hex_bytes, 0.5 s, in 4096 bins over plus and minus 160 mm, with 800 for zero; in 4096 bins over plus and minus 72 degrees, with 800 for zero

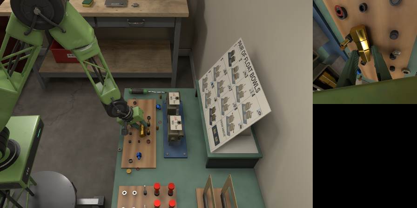R -59 960 713, 44 88 17, -89 45 0, 31. Base. Camera 1866, 1 75 67, 100 -1 0

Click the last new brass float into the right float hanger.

8027F8829800800800D29800800800
